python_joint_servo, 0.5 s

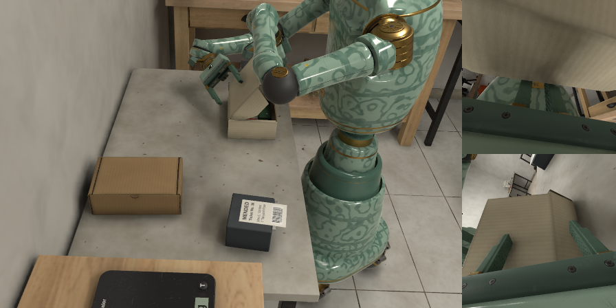R joints 48 12 -36 63 143 -113 1, 466 -7 104, -43 87 -26, 64 9 -77, 93. L joints 84 22 -79 116 143 -112 132, 291 22 191, -44 -13 -89, 5 -99 12, 20. Torso joints 316. Base. Camera 555 1323 911, -6 -78 -63, -100 5 5
right.servo_j([0.829, 0.215, -0.621, 1.098, 2.488, -1.972, 0.014])
right.gripper.move(0.093)
left.servo_j([1.457, 0.391, -1.375, 2.027, 2.490, -1.947, 2.299])
left.gripper.move(0.020)
torso.move(0.316)
base.move(0.000, 0.000, 0.000)

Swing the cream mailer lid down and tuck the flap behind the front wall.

right.servo_j([0.752, 0.235, -0.591, 1.131, 2.528, -1.901, 0.061])
right.gripper.move(0.090)
left.servo_j([1.445, 0.372, -1.378, 1.874, 2.665, -2.029, 2.216])
torso.move(0.318)
